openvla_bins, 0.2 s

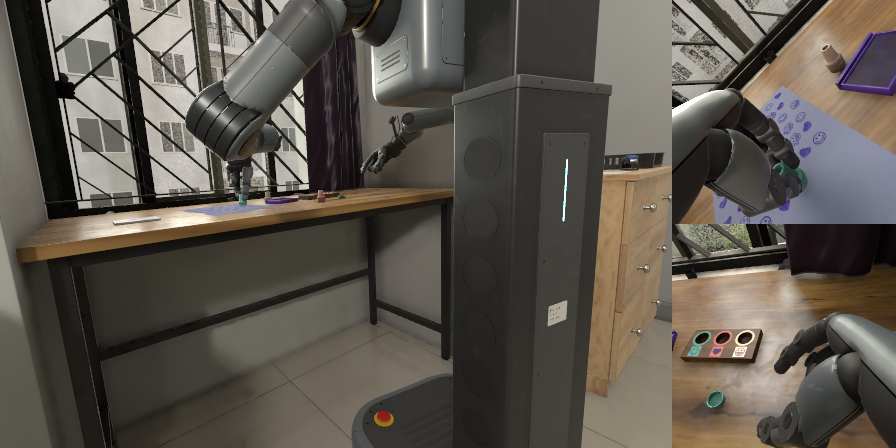R 129 -202 1202, -49 80 -35, -49 7 87, 28, tips 17 16 124, 26 77 125, 6 43 75, -13 40 67. L -280 -87 966, -4 96 27, 47 25 -84, 7, tips 17 -34 123, 24 -54 124, 6 -60 124, -13 -42 56. Base. Camera 854, -5 -99 -16

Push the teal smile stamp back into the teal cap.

128 128 128 128 128 128 75 128 128 128 128 128 128 128 128 128 128 128 128 128 132 129 128 128 128 0 128 128 128 128 128 128 128 128 128 128 128 128 128 128 128
